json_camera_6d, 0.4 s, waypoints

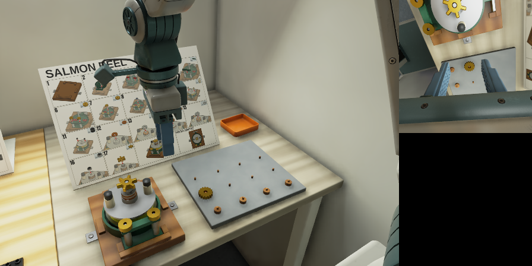R -67 16 543, 2 85 53, -32 -50 81, 47. Base. Camera 1268, -1 -85 -53
{"arm": {"position": [-0.067, 0.016, 0.543], "rotation": [-0.949, 0.182, -0.259, -0.316, -0.499, 0.807], "gripper": 0.047}, "base": [0.000, 0.000, 0.000]}

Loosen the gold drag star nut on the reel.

{"arm": {"position": [-0.150, 0.041, 0.518], "rotation": [-0.935, -0.174, 0.309, 0.354, -0.505, 0.787], "gripper": 0.047}, "base": [0.000, 0.000, 0.000]}
